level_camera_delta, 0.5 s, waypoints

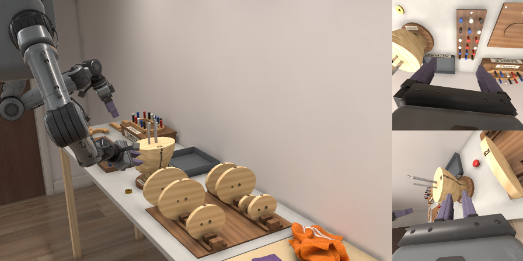R -240 637 1694, 45 45 77, 31 73 -61, 23. L -381 558 2075, 32 94 11, -33 0 94, 94. Base. Camera 818, -1 30 95, 100 4 0

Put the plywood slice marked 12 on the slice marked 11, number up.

R522505452440494473500 L500500500 B500500500
